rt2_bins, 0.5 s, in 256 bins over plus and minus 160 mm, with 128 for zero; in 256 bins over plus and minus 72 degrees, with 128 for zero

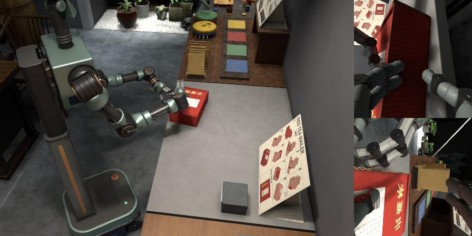R 617 0 940, 42 83 -38, 14 36 92, 92, tips 0 -56 146, 12 53 147, -12 54 146. L 566 34 851, 25 -88 -41, -36 31 -88, 26, tips 0 22 146, 12 -20 147, -12 -23 147. Base. Camera -56 -1330 2054, 33 67 -67, 90 -45 -1

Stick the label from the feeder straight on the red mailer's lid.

0 106 98 164 128 128 128 70 128 137 129 128 128 128 128 128 128 131 162 151 128 128 128 171 128 128 128 128 128 128 128 137 128 128 128 128
